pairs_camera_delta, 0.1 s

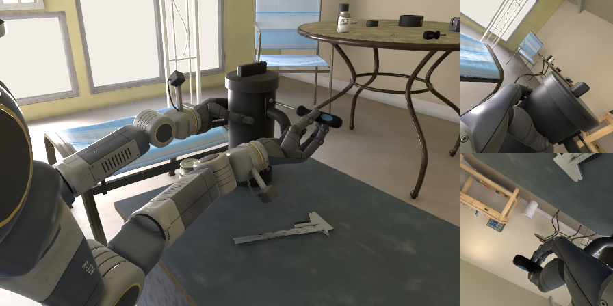R 176 -67 737, 62 -78 -7, 58 40 70, 16, tips 15 30 124, 23 61 125, 7 61 125, -10 43 56, -22 42 51. L 35 -99 894, 98 6 18, 13 41 -90, 96, tips 14 13 123, 21 -107 123, 4 -107 125, -12 -106 122, -28 -101 104. Camera 467, 0 -91 -42

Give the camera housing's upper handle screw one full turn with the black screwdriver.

R: position x=+0 y=-1 z=+0 grip=-15 thumb thumb_x=+4 thumb_y=+38 thumb_z=-18 index index_x=-3 index_y=-22 index_z=-10 middle middle_x=-2 middle_y=-19 middle_z=-10 ring ring_x=+0 ring_y=-1 ring_z=+0 little little_x=+1 little_y=+0 little_z=+0 | L: position x=-2 y=+0 z=+0 rotation rx=-0.1 ry=-0.1 rz=+0.0 grip=-5 thumb thumb_x=+0 thumb_y=-14 thumb_z=+4 index index_x=+0 index_y=+7 index_z=+3 middle middle_x=+0 middle_y=+7 middle_z=+1 ring ring_x=+0 ring_y=+3 ring_z=+1 little little_x=+0 little_y=+3 little_z=+1
